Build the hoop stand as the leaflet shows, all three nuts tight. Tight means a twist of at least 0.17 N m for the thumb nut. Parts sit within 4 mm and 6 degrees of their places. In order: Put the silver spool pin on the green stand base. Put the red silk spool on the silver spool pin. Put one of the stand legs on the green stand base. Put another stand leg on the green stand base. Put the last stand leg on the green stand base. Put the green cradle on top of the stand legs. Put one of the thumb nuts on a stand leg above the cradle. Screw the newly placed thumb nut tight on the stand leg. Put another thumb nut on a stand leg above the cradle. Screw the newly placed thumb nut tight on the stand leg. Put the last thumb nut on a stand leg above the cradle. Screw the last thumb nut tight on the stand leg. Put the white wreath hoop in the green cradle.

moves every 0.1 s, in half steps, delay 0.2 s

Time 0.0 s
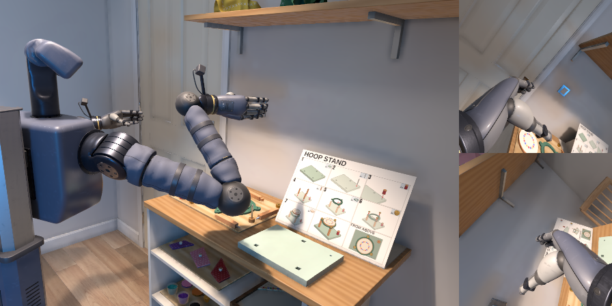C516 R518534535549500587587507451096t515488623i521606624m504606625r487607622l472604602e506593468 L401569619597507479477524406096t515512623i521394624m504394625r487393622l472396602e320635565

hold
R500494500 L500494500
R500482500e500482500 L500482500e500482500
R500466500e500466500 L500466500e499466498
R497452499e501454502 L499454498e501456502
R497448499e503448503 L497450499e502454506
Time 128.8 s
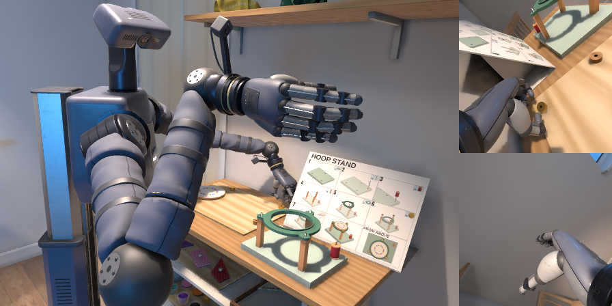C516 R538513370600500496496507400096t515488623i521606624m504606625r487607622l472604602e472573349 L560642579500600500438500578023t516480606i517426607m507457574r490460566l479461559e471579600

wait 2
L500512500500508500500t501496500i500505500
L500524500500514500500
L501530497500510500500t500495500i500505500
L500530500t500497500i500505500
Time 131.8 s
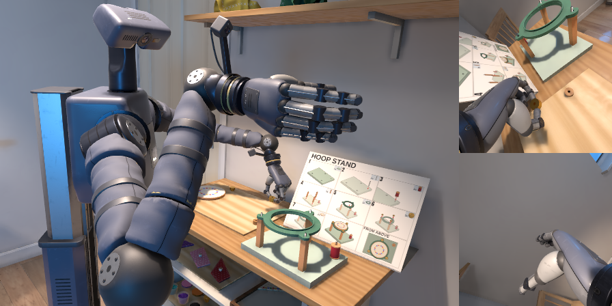C516 R538513370600500496496507400096t515488623i521606624m504606625r487607622l472604602e472573349 L546631557481598507439483578010t518471607i518437608m507456563r490458556l478459551e469574603

L464460415514480507500
L465460413514476503500
L465462413514472498500e540490477
L469462411511468491500e543492473
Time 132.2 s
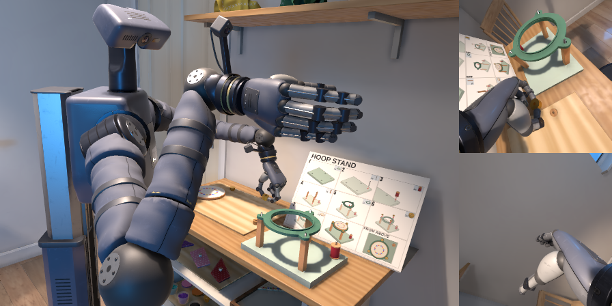C516 R538513370600500496496507400096t515488623i521606624m504606625r487607622l472604602e472573349 L537622539474595514430471566010t518471607i518437608m507456563r490458556l478459551e473571602

L474464411507466486500
L478468412500464480500
L484474416494464476500
L492484425489466474500
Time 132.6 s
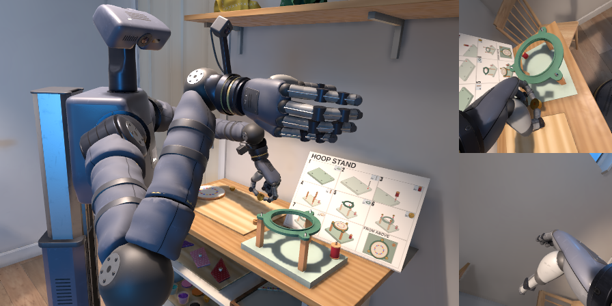C516 R538513370600500496496507400096t515488623i521606624m504606625r487607622l472604602e472573349 L531614519478596516415473545010t518471607i518437608m507456563r490458556l478459551e483570595

L499494435485470474500
L501504452487476479500
L503512471490484487500
L503516486492492492500
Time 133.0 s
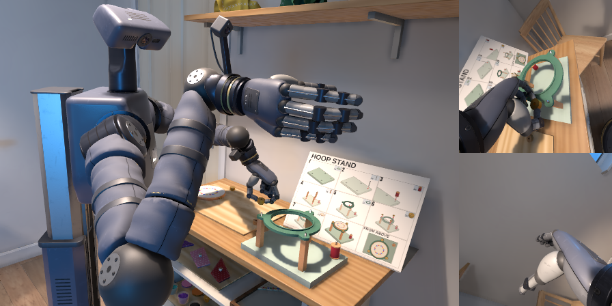C516 R538513370600500496496507400096t515488623i521606624m504606625r487607622l472604602e472573349 L530612503495600504403494524010t518471607i518437608m507456563r490458556l478459551e490575586

L500516496
hold
hold
hold
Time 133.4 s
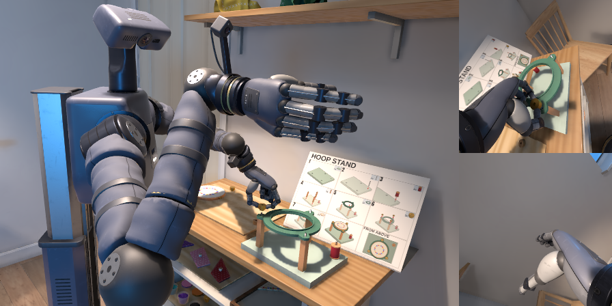C516 R538513370600500496496507400096t515488623i521606624m504606625r487607622l472604602e472573349 L530615500500600500402500518010t518471607i518437608m507456563r490458556l478459551e490580583

hold
L501500502
hold
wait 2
L500502500501500497500
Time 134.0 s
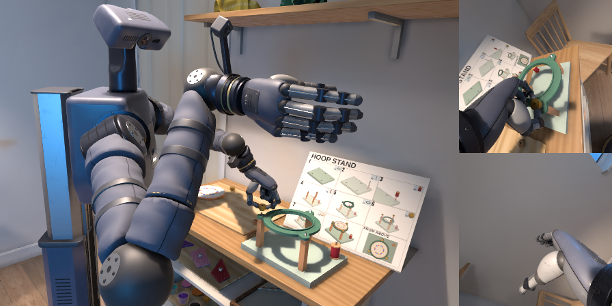C516 R538513370600500496496507400096t515488623i521606624m504606625r487607622l472604602e472573349 L531615500500600500402500519010t518471607i518437608m507456563r490458556l478459551e490580584

L499504503
L499506503
L499508503
L501512502
L500512500
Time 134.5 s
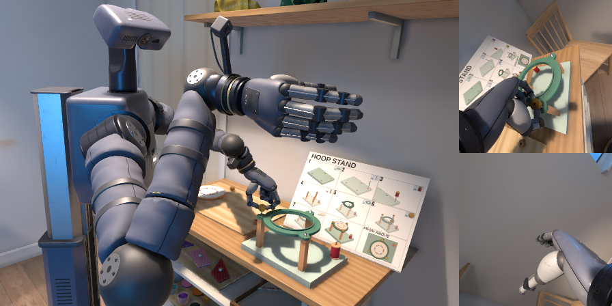C516 R538513370600500496496507400096t515488623i521606624m504606625r487607622l472604602e472573349 L531616500501600500402501519010t518471607i518437608m507456563r490458556l478459551e489580584

L500510500499500498500
L500508500
L500506500
hold
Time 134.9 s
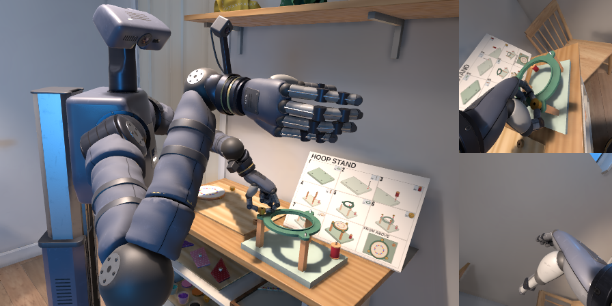C516 R538513370600500496496507400096t515488623i521606624m504606625r487607622l472604602e472573349 L531618501501600500402501519010t518471607i518437608m507456563r490458556l478459551e488581584

hold
L500504500501522502500e494484516
L500504500501546502500t500492497i501511495m500499500r500499499
L502504499500574500500
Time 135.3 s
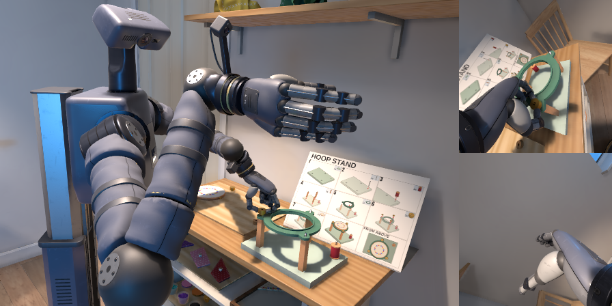C516 R538513370600500496496507400096t515488623i521606624m504606625r487607622l472604602e472573349 L531619500501600500403501525010t518471607i518437608m507456563r490458556l478459551e488580585

L502504499500594500500e483448542
L502504499500592500500t500492496e502418532
L501504497499582503500e517412515
L502504499499576503500e521434498
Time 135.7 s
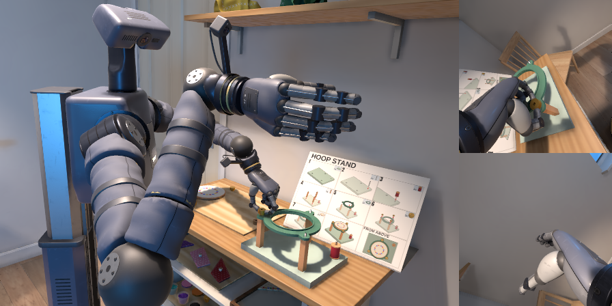C516 R537513370600500496496507400096t515488623i521606624m504606625r487607622l472604602e472573349 L531619500501600500430501571010t518471607i518437608m507455563r490457556l478459551e485573592

L502504499500574500500
L501504497498574501500
L499504498498580501500
L499504498500594500500
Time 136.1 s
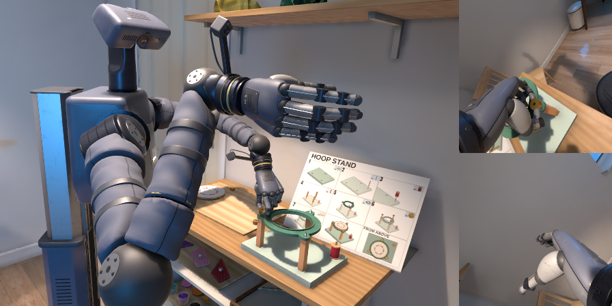C516 R537513370600500496496507400096t515488623i521606624m504606625r487607622l472604602e472573349 L531619499500600500486500599010t518471607i518437608m507455563r490457556l478459551e490560591

L498504496501604502500
L498504494501606502500
L496504495501606502500e552500417
L497504497501606502500
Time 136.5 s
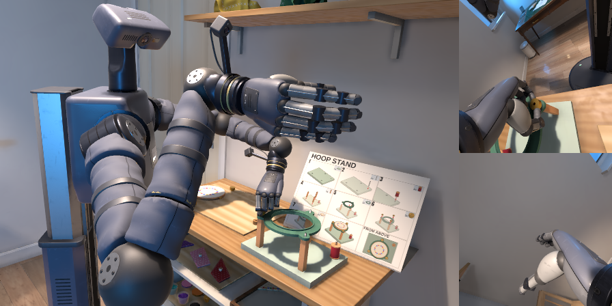C516 R538513370600500496496507400096t515488623i521606624m504606625r487607622l472604602e472573349 L531619499500600500548500588010t518471607i518437608m507455563r490457556l478459551e497564583

L497504499501596502500
L497504499501576502500e526490439
L497502499500550500500
L498502501500524500500
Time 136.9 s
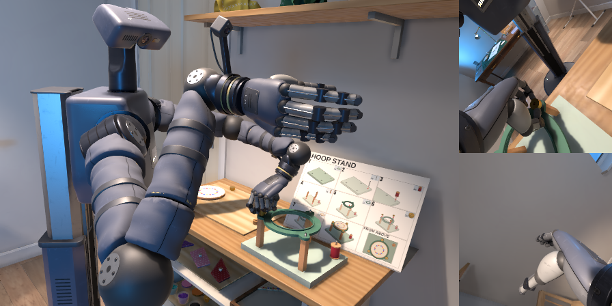C516 R538513370600500496496507400096t515488623i521606624m504606625r487607622l472604602e472573349 L530619498499600500596501528010t518471607i518437608m507455563r490457556l478459551e508563562

hold
hold
hold
L499504498502496499500t499496498i501506497
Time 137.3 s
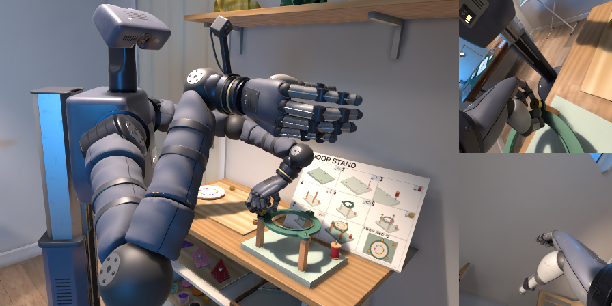C516 R538513370600500496496507400096t515488623i521606624m504606625r487607622l472604602e472573349 L530619499499600500598501518010t518471607i518437608m507455563r490457556l478459551e509562560

L500504500500488500500t500499500i500501500
L501502502500464500500t500502500i500499500
L503502501500440500500t500503500i500497500
L502502504500414500500t500505501i500496500e467506570
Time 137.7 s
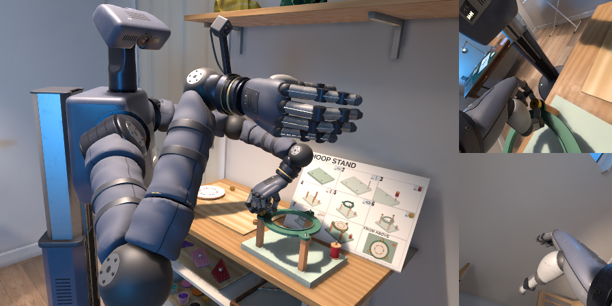C516 R538513370600500496496507400096t515488623i521606624m504606625r487607622l472604602e472573349 L530619498499600500597501526011t518471607i518436608m507455563r490457556l478459551e509562561

L502498506499394498500t499506500i499494500m500501502r500501502l500501502
L500498504499386498500t499503500m500501506r500501504l500501503e445496592
L497498503499388498500r500502507
L499496503499400498500i500500499m500500506l501501505e452474568
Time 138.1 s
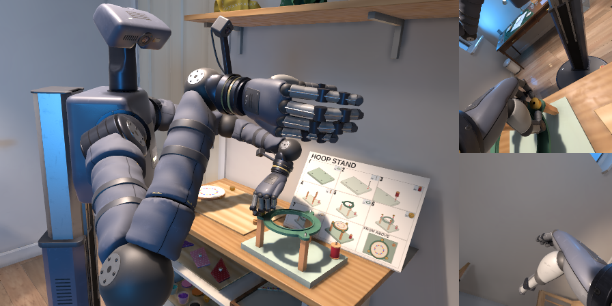C516 R538513370600500496496507400096t515488623i521606624m504606625r487607622l472604602e472573349 L531619499500600501558499581019t517477607i517431608m507455564r490458557l478459552e502564575

L500496500497412499500m499500505r500500504
L500498500497418499500m499501505r500500502l500500503e472472536
L498500501498422501500r500500502l500500502e477486527
L498500501498426501500r500500502e478526516
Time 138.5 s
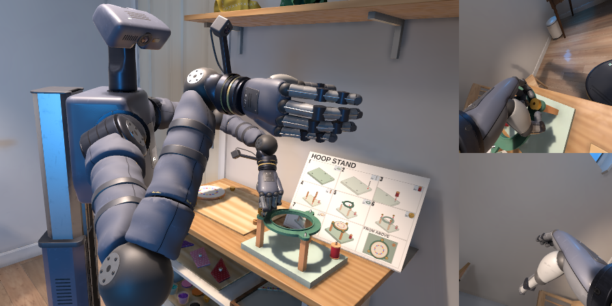C516 R538513370600500496496507400096t515488623i521606624m504606625r487607622l472604602e472573349 L531619499500600501488499599019t517477607i517430607m506456572r490459563l479460557e492559590

L498500501500424500500r500500502e478568505
L498500501502414499500l501500501e480600489
L501500502499404498500e486612467
L503500501499408498500
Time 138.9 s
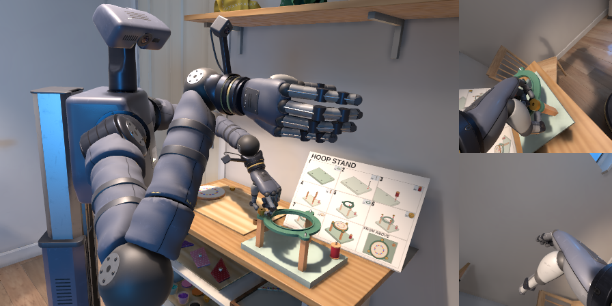C516 R538513370600500496496507400096t515488623i521606624m504606625r487607622l472604602e472573349 L530619500500600501436499577019t517477607i517430607m506457574r490459566l478460559e487564593

L501500502500422500500
L501500502502452499500
hold
L500500500503496501500
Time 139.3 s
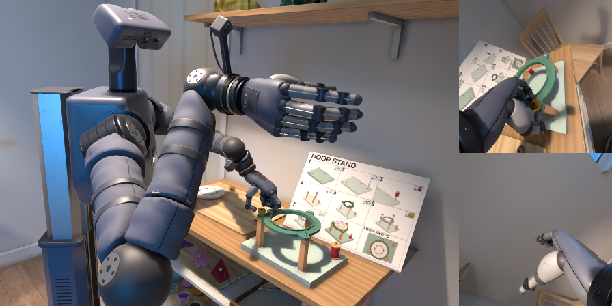C516 R538513370600500496496507400096t515488623i521606624m504606625r487607622l472604602e472572349 L530619500501600499403501523019t517477607i517430607m506457574r490459566l479460559e487583584

hold
hold
hold
L500502500t500495499i500505500
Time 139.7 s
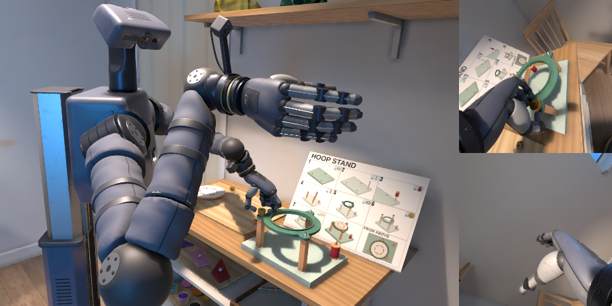C516 R538513370600500496496507400096t515488623i521606624m504606625r487607622l472604602e472573349 L530619500500600500402500521019t517477607i517430607m506457574r490459566l479460559e488583584

L501504502498500501500
hold
Lt501498500i501505500
Lt500498500
L499500498500506500500t500501500i501505500
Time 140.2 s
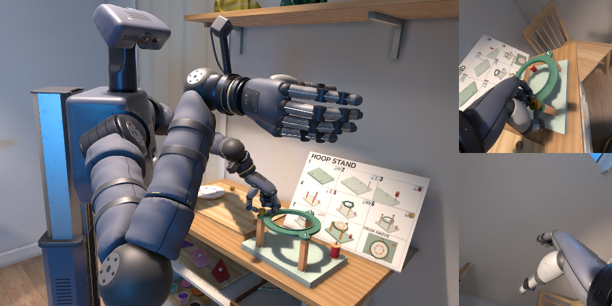C516 R538513370600500496496507400096t515488623i521606624m504606625r487607622l472604602e472573349 L531619500500600500402500521012t517473606i517434608m506457574r490459566l479460559e488583584

L500500500500524500500t500499499i500502499r500500499
L500500500500546500500t500495498i500505497m501500497r500500497l500500498
L500502500500570500500t500491497i501507496
L500502500500588500500m500500497r500500497l500500497
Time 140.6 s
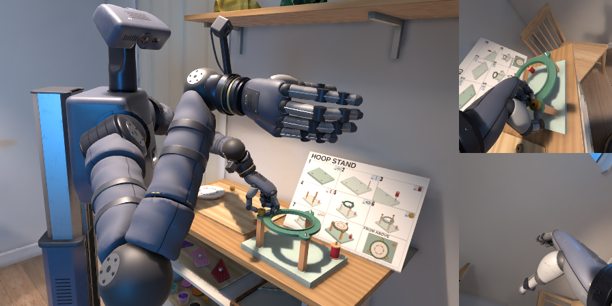C516 R538513370600500496496507400096t515488623i521606624m504606625r487607622l472604602e472573349 L531619500500600500406500534011t518473606i518437608m506457574r490459566l479460559e486581587

L500502500500590500500t501491497i502510496m500500497r500500497e502436530
L501502497498584501500t500491497m500500497l501499498e520416516
L502500499498578501500m500500497r500500497l501499498
L503500501500578500500
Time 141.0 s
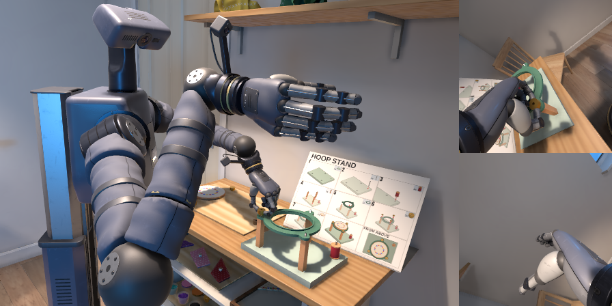C516 R538513370600500496496507400096t515488623i521606624m504606625r487607622l472604602e472573349 L530619500500600501438499578009t518471606i518437607m506457570r490460562l479460556e485573592

L500500500500580500500m500500497r500499497l500500498
L499500498500586500500
L499502498500596500500m500500497r500499497l500500498e545506446
L499502498500602500500
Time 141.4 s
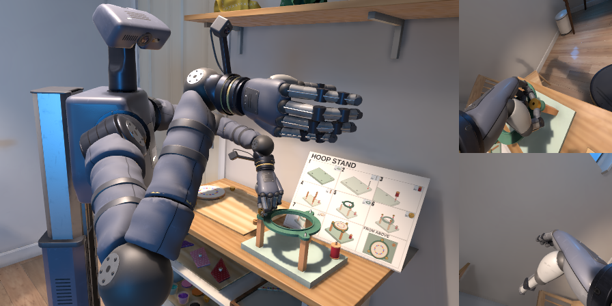C516 R538513370600500496496507400096t515488623i521606624m504606625r487607622l472604602e472573349 L531619500500600501492499600008t518470606i518437608m506457567r490459559l479459554e490566590

L499500498500604500500
L497500499501604502500m500499499r499499499l500499499e552494417
L497502499500602500500e551478416
L499500498500588500500
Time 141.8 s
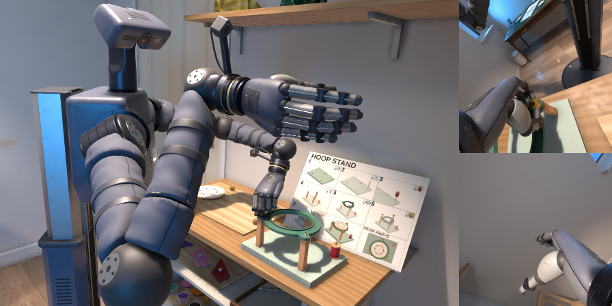C516 R538513370600500496496507400096t515488623i521606624m504606625r487607622l472604602e472573349 L531619499500600500562500578008t518470606i518437608m506457564r490459557l479459552e500567577

L500500500502566499500
L498500501502538499500
L499500503502514499500
L501500502
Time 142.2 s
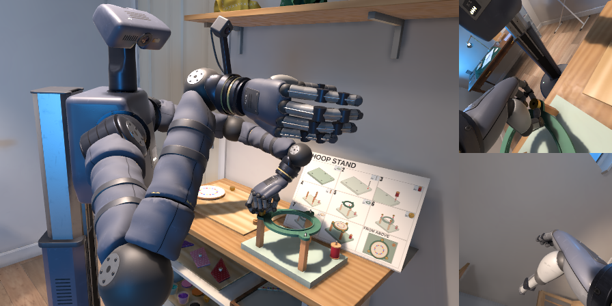C516 R538513370600500496496507400096t515488623i521606624m504606625r487607622l472604602e472572349 L530619499500600500597500525009t518470606i518437608m506456563r490458556l478458551e508564562

L500500500500500500500
Lt500493497i501509496m500499499r500499499
L500500500500496500500t500497498i500504498
L500500500500490500500t500501500i501500500m500501500r500501500
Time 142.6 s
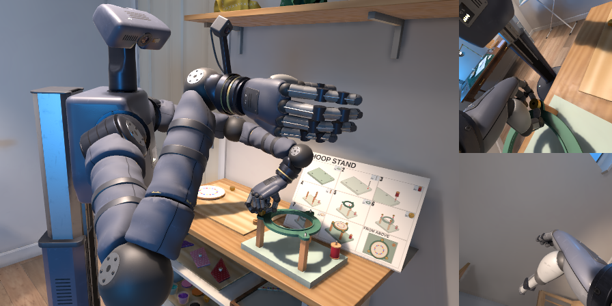C516 R538513370600500496496507400096t515488623i521606624m504606625r487607622l472604602e472573349 L530619499500600500598500518009t518470606i518437608m506456563r490458556l478458551e508564560

L500500500499472498500t500502500i500499500m500501501r500501500
L501500502499448498500t500504501i500498500e485500541
L501500502500422500500t500505501i500497499
L502500504500400500500t499506500i499494500m500500504r500500503l500501501
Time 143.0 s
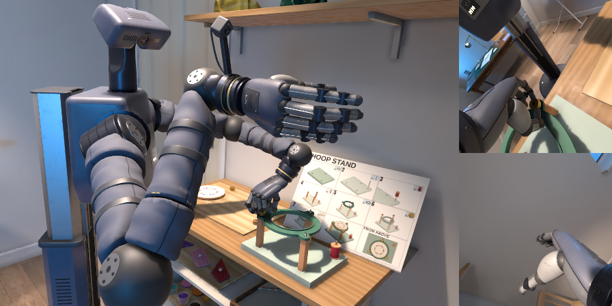C516 R538513370600500496496507400096t515488623i521606624m504606625r487607622l472604602e472573349 L530619499500600501594499534011t517472607i518435608m506456563r490458556l478458551e508564563

L502498504497388499500t499503499i499495500m500500506r500501503l501503503e445502592
L501498502497386499500i499497500m500501507r500501507l501502505
L498498501497394499500t500499500m500500506l500501503
L498498501499406498500m500500504r500500503l500500502
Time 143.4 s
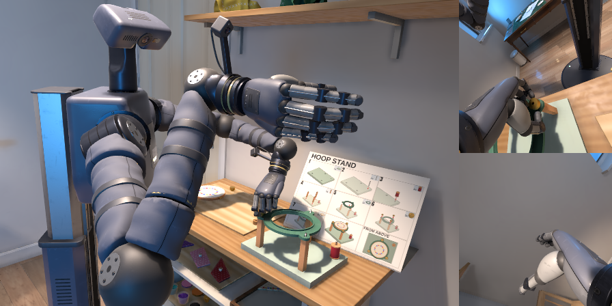C516 R538513370600500496496507400096t515488623i521606624m504606625r487607622l472604602e472573349 L531619499500600501535499594020t517478606i517429608m506457569r490459560l479461554e496565583

L500498500500414500500m500500503r500500502l500500502e468476542
L500500500498420501500m500500502r500500502
L498500501498422501500r500500502e475526517
L498500501500422500500r500500502l501500502e473570507
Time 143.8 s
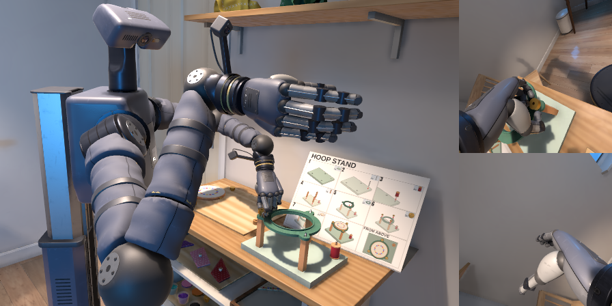C516 R538513370600500496496507400096t515488623i521606624m504606625r487607622l472604602e472573349 L531619500500600501476499597019t517477607i517429608m506457574r490460564l478461557e490562591

L498500501499412498500e476600484
L501500502499402498500e486606462
L503500501500406500500l500500501
L503498501502422499500
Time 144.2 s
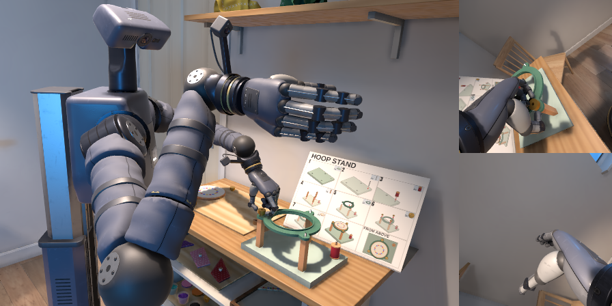C516 R538513370600500496496507400096t515488623i521606624m504606625r487607622l472604602e472573349 L530619500500600500424500565019t517477607i517429608m506457574r490460566l479461559e484574592

L500498500502452499500
hold
L499502503503496501500
hold
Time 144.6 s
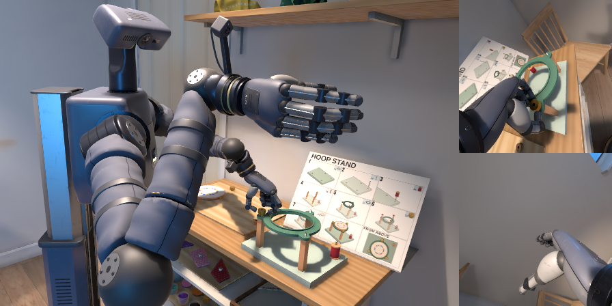C516 R538513370600500496496507400096t515488623i521606624m504606625r487607622l472604602e472572349 L530619500500600499402500522019t517477607i517429608m506457574r490460566l478461560e486586583

L500500500500500500500
hold
Lt500498500i500503500
L500502500t501495500i501505500
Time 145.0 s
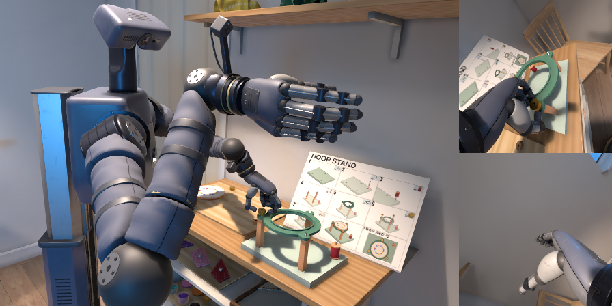C516 R538513370600500496496507400096t515488623i521606624m504606625r487607622l472604602e472572349 L530619500500600500402500521019t517477607i517429608m506457574r490460566l478461560e487586583

L500502500500502500500i501505500
L500502500i501505500
L500502500501502502500i500505500
Lt499503500i500505500
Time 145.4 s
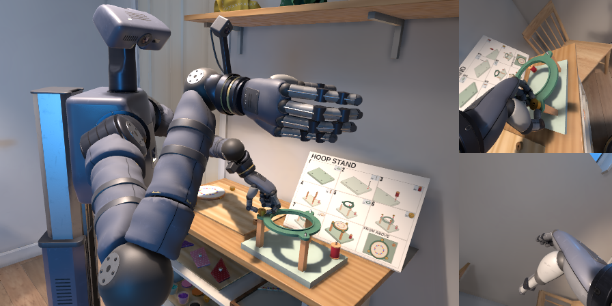C516 R538513370600500496496507400096t515488623i521606624m504606625r487607622l472604602e472572349 L530619500500600500403500522012t518473607i518434608m506457574r490460566l478461560e487586583

L500500500500502500500t499500499i500502499m500500499l500500499
L500500500500518500500t500495497i501504497m500500497r500500497l501500498
L500500500500542500500t501490496i501506496l501500497
L500500500500568500500t501492497m500500497r500500497
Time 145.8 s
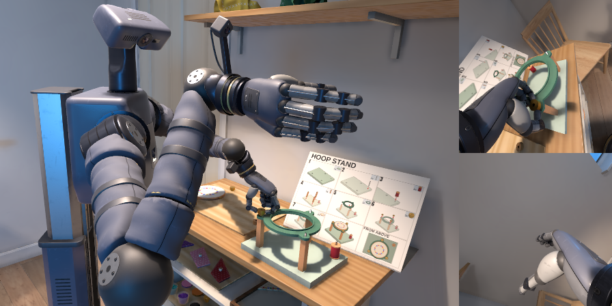C516 R538513370600500496496507400096t515488623i521606624m504606625r487607622l472604602e472572349 L530619500500600500403500525012t517474607i518437608m506457574r490460566l478461559e487586583

L500500500498588501500t501491497i502510496m500500497r500500497l501499497
L500500500498594501500m500500497r500500497e496446532
L502500499498590501500t500492497m500500497r500500497l500500498e515430520
L502500499498586501500m500500497r500500497l500500498e525440503
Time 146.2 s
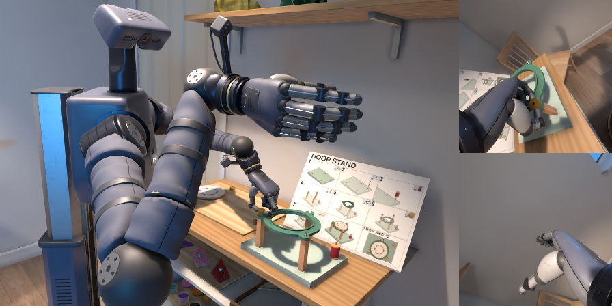C516 R538513370600500496496507400096t515488623i521606624m504606625r487607622l472604602e472572349 L530619500499600501431499572009t519471606i518437607m506457570r490460562l479460556e483580590

L502500499500584500500
L499500498500586500500t499492497m500500497r500499497l500499498
L500500500498594501500
L499500498498600501500
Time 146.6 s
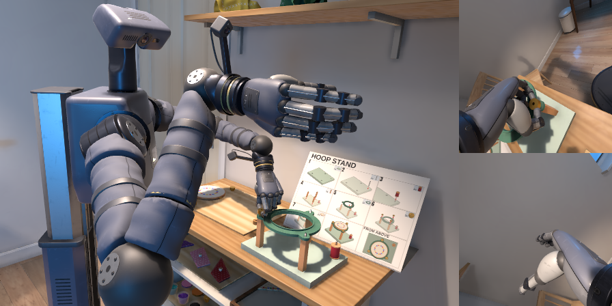C516 R538513370600500496496507400096t515488623i521606624m504606625r487607622l472604602e472573349 L531619499500600501497499600009t518471606i518437607m506457566r490460558l479460553e490569589

L499500498500602500500m500499498r500499499l500499499
L499500498500602500500e553490426
L497500499500602500500
L497500499500600500500r499499499
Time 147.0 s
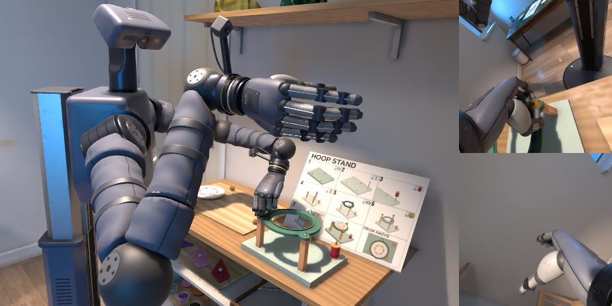C516 R538513370600500496496507400096t515488623i521606624m504606625r487607622l472604602e472572349 L531619499500600500559500581009t518470606i518437608m506456563r490458557l478459552e497571579

L497500499500582500500
L500500500502558499500
L501500502502532499500
hold
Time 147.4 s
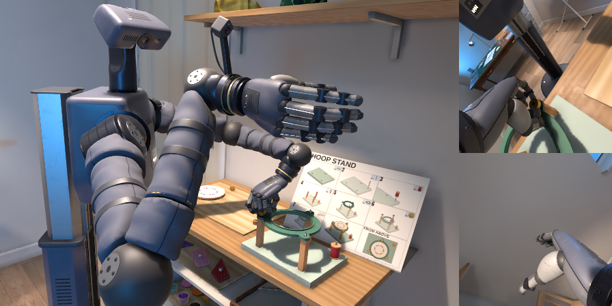C516 R538513370600500496496507400096t515488623i521606624m504606625r487607622l472604602e472572349 L530619499499600500596501527009t518470606i518437608m506456563r490458556l478459551e506569563

hold
L500500500499494498500t500494498i501508497
L500500500499486498500t500498499i500503499
L500500500500464500500t500501500i500499500e490498528
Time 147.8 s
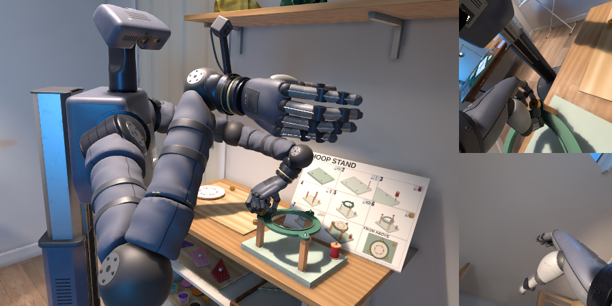C516 R538513370600500496496507400096t515488623i521606624m504606625r487607622l472604602e472572349 L530619499500600500598500518009t518470606i518437608m506456563r490458556l478459551e508568560

L500500500500440500500t500502500i500498500
L501500502500414500500t500504500i500497500
L502500504500394500500t500505501i500496499
L502500504500386500500t499506500i499495499m500501505r500500503l500501502e444504589
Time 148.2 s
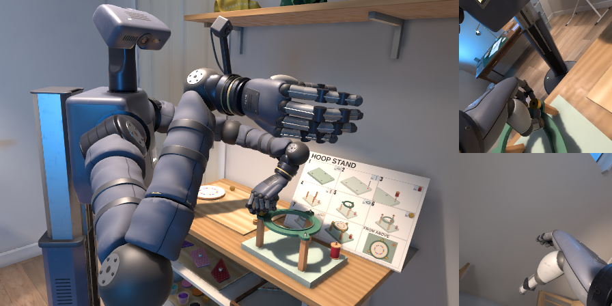C516 R538513370600500496496507400096t515488623i521606624m504606625r487607622l472604602e472573349 L531619499500600501581499559013t517473607i518434608m506456563r490458556l478459551e503569570

L501498502497388499500t499503500m500500506r500501504l501502505
L498498501497396499500t500500499m500500506r500502507l500501504
L498498501499404498500m500500506r500500504
L498500501500410500500m500501505r500499503l500500502
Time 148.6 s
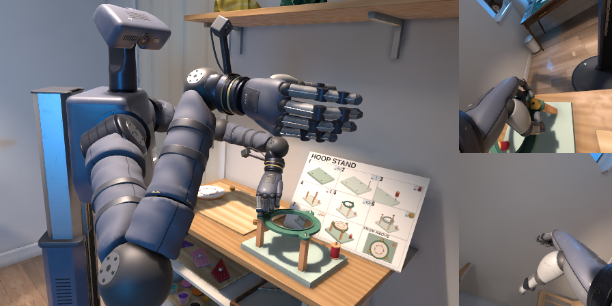C516 R538513370600500496496507400096t515488623i521606624m504606625r487607622l472604602e472573349 L531619500500600501511499599020t516477607i517429607m506456569r490459561l478460555e491570587

L498500501498414501500m500500504r500500502e466526523
L500500500497414499500r500500502e466570501
L500500500500404500500l501500502e467608473
L501500502500394500500r500501501e481606449
